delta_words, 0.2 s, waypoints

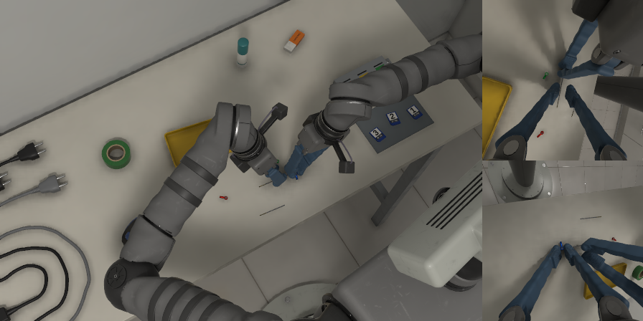R 173 1371 555, -33 93 -18, -80 -37 -47, 6. L 127 1349 532, 40 92 -2, 54 -25 -81, 13. Camera 1388, 4 92 39, 100 -4 0

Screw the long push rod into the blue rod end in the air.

R right 1 down 4 tipaway 0 close 6 L right 0
